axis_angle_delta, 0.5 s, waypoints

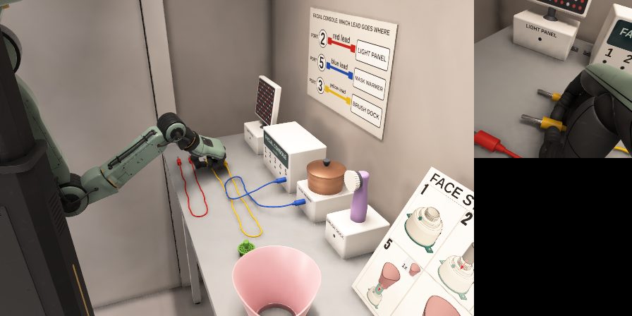R 337 -460 7, 37 9 -93, 22 -97 0, 1, tips 22 40 128, 25 68 130, 8 53 83, -13 49 74. Base. Camera -861 -481 639, 89 -6 -45, -9 -100 -5

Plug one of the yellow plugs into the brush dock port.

position: 0.0 0.0 1.8; rotation: -0.99 0.10 0.09 0.2; gripper: 0.0; thumb: 0.1 0.8 -0.3; index: 0.1 -0.8 -0.4; middle: 0.0 0.0 -0.6; ring: 0.0 0.1 -0.5
base: 0.0 0.0 0.1
